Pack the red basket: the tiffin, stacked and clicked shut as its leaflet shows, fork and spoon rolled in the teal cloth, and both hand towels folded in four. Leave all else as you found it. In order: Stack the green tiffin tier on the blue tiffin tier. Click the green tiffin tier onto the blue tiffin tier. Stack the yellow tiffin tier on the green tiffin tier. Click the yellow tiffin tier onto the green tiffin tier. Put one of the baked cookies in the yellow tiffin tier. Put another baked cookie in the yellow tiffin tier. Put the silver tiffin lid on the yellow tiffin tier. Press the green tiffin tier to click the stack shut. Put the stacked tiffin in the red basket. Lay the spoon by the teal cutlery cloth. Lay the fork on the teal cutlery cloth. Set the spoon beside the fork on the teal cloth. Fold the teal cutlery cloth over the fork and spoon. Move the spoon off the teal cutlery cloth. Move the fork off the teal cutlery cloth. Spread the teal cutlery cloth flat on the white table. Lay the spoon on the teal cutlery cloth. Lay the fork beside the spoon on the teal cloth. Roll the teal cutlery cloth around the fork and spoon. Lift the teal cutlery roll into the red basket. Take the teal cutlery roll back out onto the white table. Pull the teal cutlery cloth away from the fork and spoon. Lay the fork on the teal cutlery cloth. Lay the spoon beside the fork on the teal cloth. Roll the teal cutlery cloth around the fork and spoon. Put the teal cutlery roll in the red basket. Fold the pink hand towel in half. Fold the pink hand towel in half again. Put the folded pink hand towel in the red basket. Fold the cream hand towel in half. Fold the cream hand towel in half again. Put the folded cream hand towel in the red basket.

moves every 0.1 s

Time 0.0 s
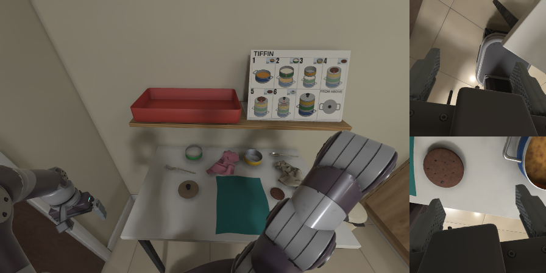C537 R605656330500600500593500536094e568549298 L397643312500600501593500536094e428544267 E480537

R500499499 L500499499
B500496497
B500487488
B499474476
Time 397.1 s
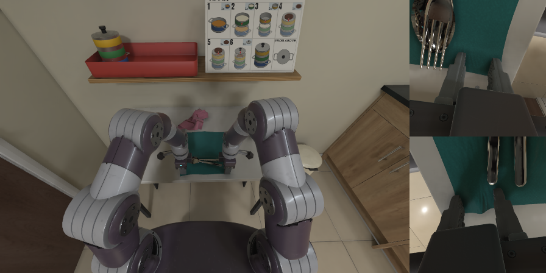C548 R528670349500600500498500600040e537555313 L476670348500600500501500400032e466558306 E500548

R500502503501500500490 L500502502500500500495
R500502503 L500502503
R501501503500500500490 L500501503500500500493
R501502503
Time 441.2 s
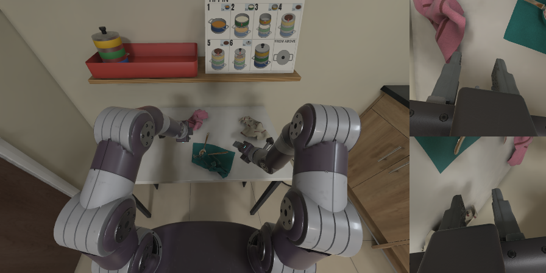C548 R542648369470557576429433522037e556550301 L479645388512577562504562422039e463554302 E500548

R502496510494517506500 Le502493509
R502496509494517506500 L502499500499499499500
R502497508495516505500 L502500499499499499500
R502498507495516505500 L502500499499499499500
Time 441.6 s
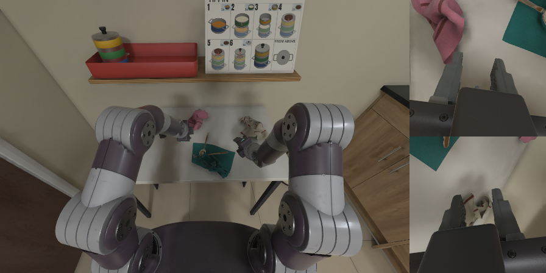C548 R543647373483561577443430543037e552548300 L480645388512578561506561421039e463554303 E500548

R502498506495517506500 L502500500498499499500
R502499504494516506500 L503499501498498498500
R501500502492514505497 L503500500497497498500
R500501500489510504500 L505501500495495497500
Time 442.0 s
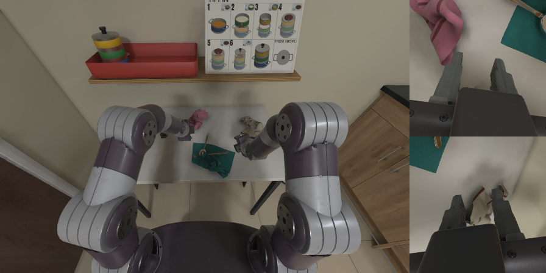C548 R543647375495568573461431561037e548547299 L481646388512580559510558419039e464554304 E500548

R498503498487507503500 L509502501493493496497
R498504498485505503500 L512502501491491495500
R499504498484505503500 L513503501490490494496
R497503498484504504500 L512503501490490494500
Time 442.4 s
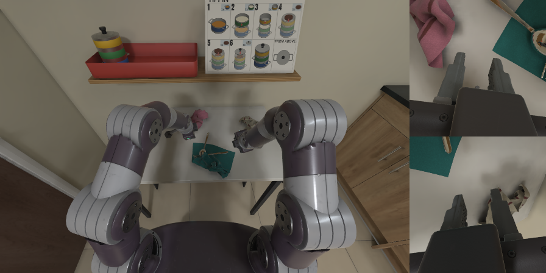C548 R543649375497581558470444577034e547546300 L485647389511586550524546415034e466556307 E500548

R497503498486504503500 L510502501491491496500
R499504497488504501497 L508502500493492497500
R499504497487505500500 L508502501493491497500
R498504498485505501500 L510503501491490497497
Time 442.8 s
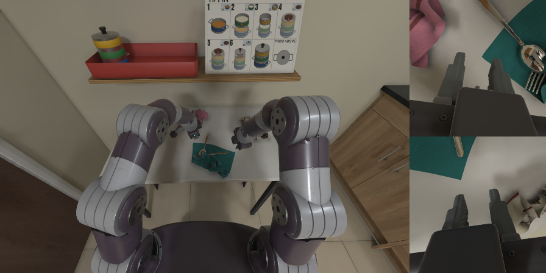C548 R542650374498590543476458587031e546547303 L489648389510590542536536414034e468558310 E500548

R497505498483506502500 L512502502490488497500
R497506498483506501500 L513503501490487497500
R497504497485505501500 L511504501491487497500
R498502497489504500500 L509503502493485497500
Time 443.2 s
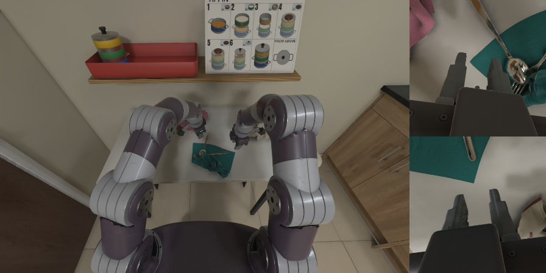C548 R540653373499598518485482597031e546551310 L494650390508595529554520418031e472563315 E500548

R499501498493503500500 L507503502496484497500
R499501499495502500500 L505503501498483497500
R499500499496501500500 L504504501498482496500
R499500499497501500497 L504503501498482496500
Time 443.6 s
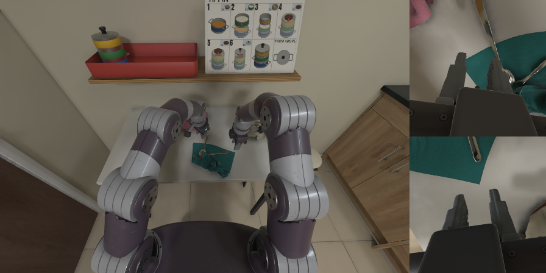C548 R540653373499600510488490599031e545553313 L497652391506597525574513433031e474566318 E500548

R500500499497501500500 L503504501498482497500
R500500499497501500500 L503504501498482497497
R500500499497501500500 L503505500498482497500
R499500499497501500500 L503506500498482497500
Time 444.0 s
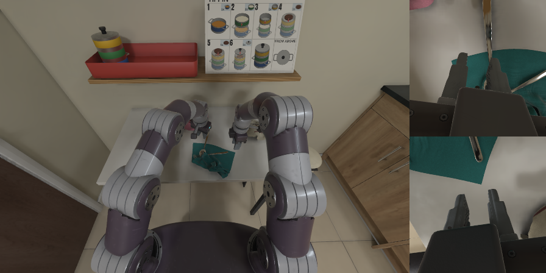C548 R540654373500600505489495599028e545555314 L498654392504597523589507455028e475569319 E500548

R499500498497502499500 L504506501498482496500
R499500498497502499500 L504507501498482496500
R496502498498500500500 L504507501498484497500
R490506497499499500497 L505509501497488498500
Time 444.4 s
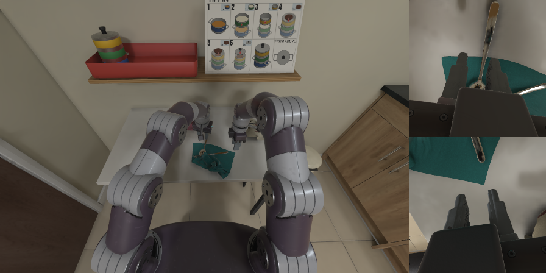C548 R539654372500600501491499600028e545556316 L500657393503598521598501479028e477572322 E500548

R484510496499498500497 L505510501497491499500
R480512495499498500500 L504511500497495500500
R484509496500498500500 L502507500
R492504497
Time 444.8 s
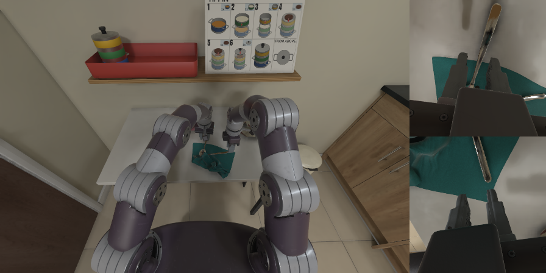C548 R533659371500600500489500599025e541558317 L502661393502598517599500487028e479577324 E500548

hold
R500499499
hold
L500499499500499500500
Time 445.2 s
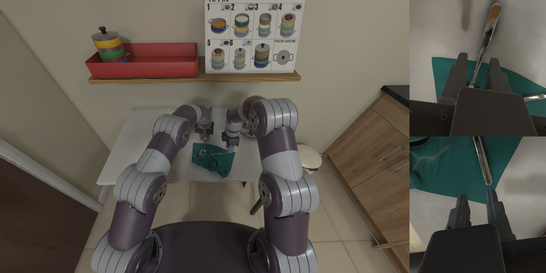C548 R532659371500600500488500599025e541558317 L502662393503598517599500487028e479577324 E500548

Re501505498
L500501496500501500500
L501503493499503500500
L502505492498503501500
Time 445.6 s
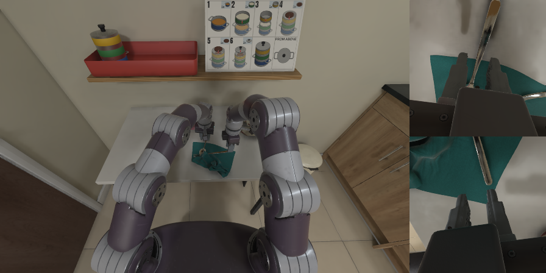C548 R532657371500600500488500599025e541557316 L502661392503599516599500485028e479576323 E500548

L501510491497503501500
L501512493498503500500
L500511496499502500500
L500509498
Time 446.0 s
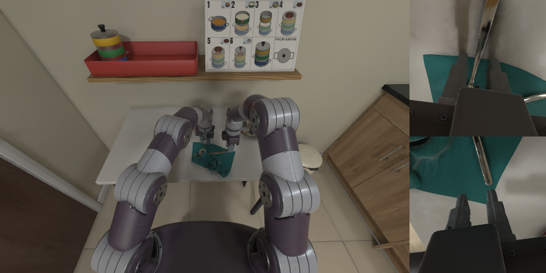C548 R532657371500600500488500599025e541557316 L503666390502599514598500482028e479578324 E500548

L500507498
hold
hold
L499499499500500500473
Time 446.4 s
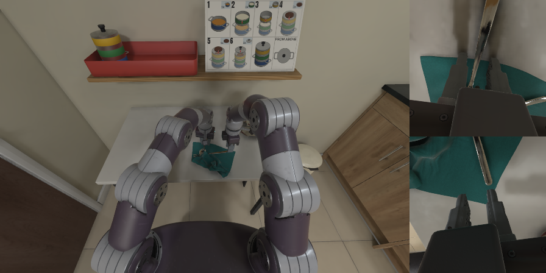C548 R532657371500600500488500599025e541557316 L503667390502599514598500482028e480579324 E500548

hold
hold
hold
hold
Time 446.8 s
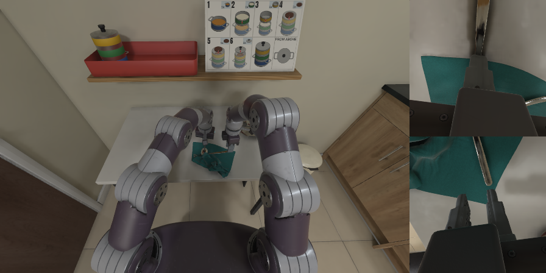C548 R532657371500600500488500599025e541557316 L503667390502599514598500482000e480579324 E500548

hold
hold
L500498499500500500526
L500497499
hold
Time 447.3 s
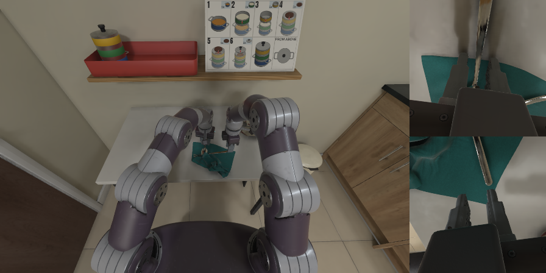C548 R532657371500600500488500599025e541557316 L503667390502599513598500482026e480579324 E500548

hold
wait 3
L500499502
L500498504
L501499508
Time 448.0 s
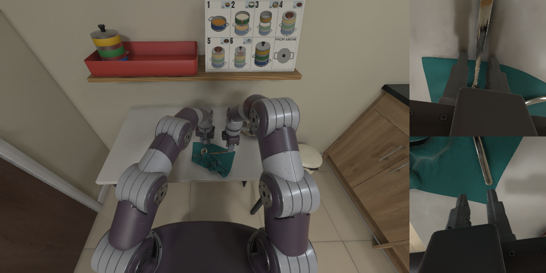C548 R532657371500600500488500599025e541557316 L503667391502599513598500482026e480580325 E500548

L502498510501501500500
L502500511
L502500510
L501502506
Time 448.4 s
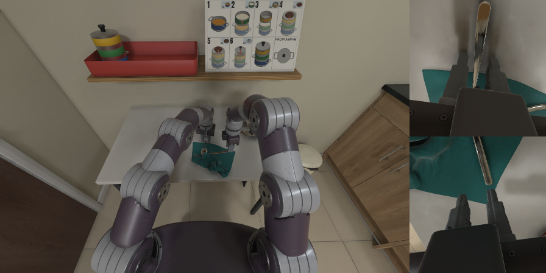C548 R532657371500600500488500599025e541557316 L504667395502599514598500481026e480584327 E500548

L500503502
hold
hold
hold
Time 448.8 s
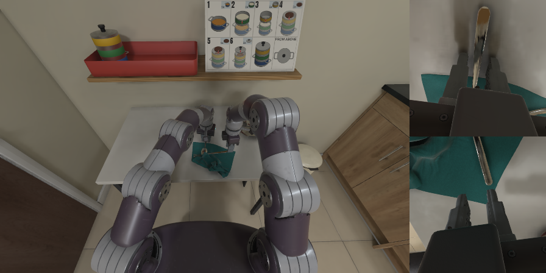C548 R532657371500600500488500599025e541557316 L504668396502599514598500481026e480585328 E500548

L500500499
hold
L500499499
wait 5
L499499499500500500474
hold
hold
